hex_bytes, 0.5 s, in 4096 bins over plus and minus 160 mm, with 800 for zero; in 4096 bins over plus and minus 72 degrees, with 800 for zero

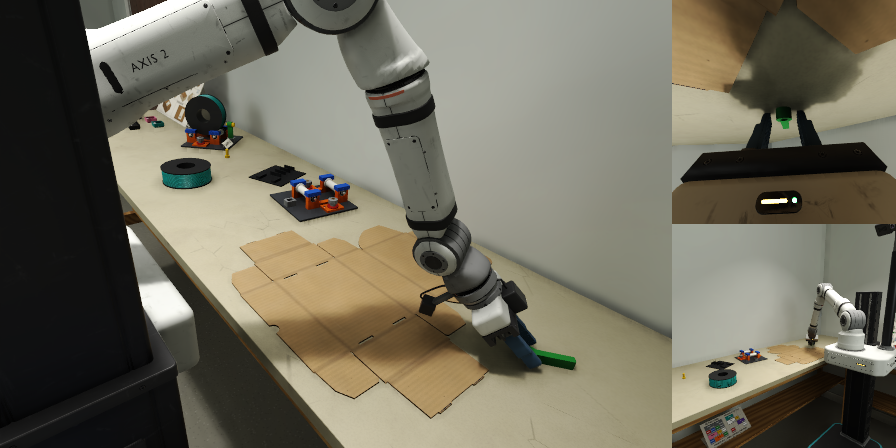R 324 455 483, 69 70 -17, 25 -1 97, 36. Base. Camera 1294, 2 46 89, 100 -5 0

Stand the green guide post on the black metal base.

804803810800800800FF8800800800
